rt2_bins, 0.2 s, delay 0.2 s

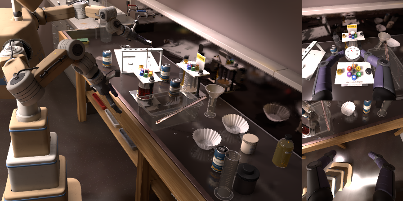R 415 -421 368, 54 17 -82, 3 -98 -18, 84, tips 0 -51 146, 0 50 146. L 671 216 381, 87 17 -47, 20 -98 0, 35, tips 0 26 145, 0 -25 146. Base. Camera 258 -1570 1059, 22 84 -50, 97 -21 7

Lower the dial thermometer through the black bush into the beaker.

0 128 128 128 128 128 128 84 128 128 128 128 128 128 128 127 125 128 128 128 214 128 128 128 128 128 128 128 128 128
